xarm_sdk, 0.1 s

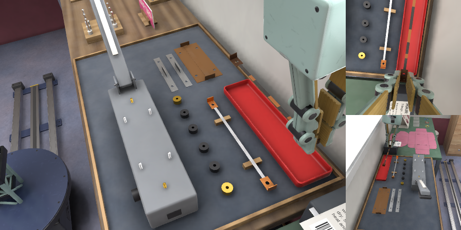R 803 -601 923, 14 1 -99, 99 0 14, 15. Camera 562 -781 1245, 16 67 -72, 94 -34 -11
arm.set_servo_cartesian([803.1, -600.7, 923.1, 171.9, -0.4, 90.3])
arm.set_gripper_position(71)

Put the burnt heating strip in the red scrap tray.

arm.set_servo_cartesian([831.1, -605.9, 906.0, 169.5, 0.0, 90.3])
arm.set_gripper_position(0)
